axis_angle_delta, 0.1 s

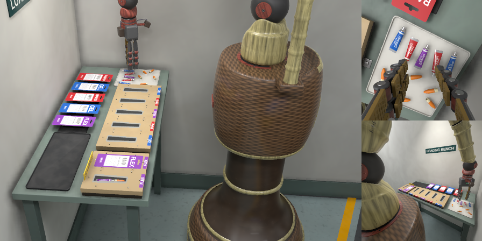R 545 -281 75, -1 2 -100, 42 -91 -2, 45. Camera 339 1397 871, -1 -84 -54, -100 -1 3

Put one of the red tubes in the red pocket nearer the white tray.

position: 0.5 -2.3 -1.2; rotation: -0.05 0.01 -1.00 8.8; gripper: 2.3
